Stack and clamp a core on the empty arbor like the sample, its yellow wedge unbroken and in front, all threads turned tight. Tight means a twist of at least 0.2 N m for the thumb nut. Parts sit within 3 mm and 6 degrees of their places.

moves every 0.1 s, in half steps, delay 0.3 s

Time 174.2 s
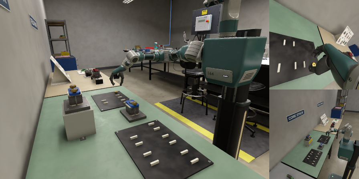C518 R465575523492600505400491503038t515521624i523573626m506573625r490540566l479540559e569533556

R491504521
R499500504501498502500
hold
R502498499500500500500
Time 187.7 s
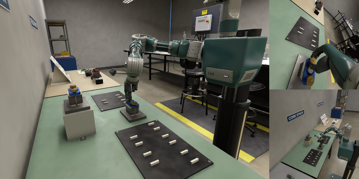C518 R491576449500600500477500597020t515529624i524562625m507565625r490543556l478542551e509505501

R504482499t500496500i500504500m500504500e504480499
R504484499t500497500m500503500e504480499
R504490499t500499500i500504500r500498504l501499503
Rr500499503
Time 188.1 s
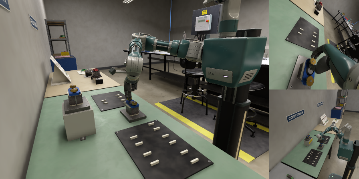C518 R491574449500600500478500597026t515526624i524565625m507568625r490543556l478542551e510501500

Rr500498507l501498506
Ri500501500r500500504l500499504
R504498499500492500500t500503500i500497500m499497500r500499506l500499506
R506496498500452500500t500508500i500491500m499491500r500499504
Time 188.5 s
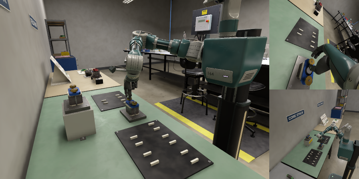C518 R491573449500600500478500597030t515524624i524569625m507570625r490542560l478540554e510500500

R510494497499408498500t500507500i500493500m500493500
R510496499499384498500t501510498i499495499m500495498r500499500l501500500e533498574
R506498500500380500500t501500500i500498500m500498500r500500501l501500500e545502587
R504500501500378500500t500502500i500496500m500495500e559534612
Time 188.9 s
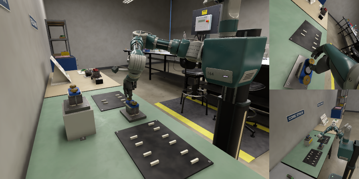C518 R492572449501600500448501585018t515530624i524563626m506563626r490540566l478539560e512499505

R504498499498380499500m500497501r500500501
R503498503498386501500t499502501m500497500
R502498501498390501500t500501500
R502500499498398501500t501514496i499492498m500492497r500500498l500500498
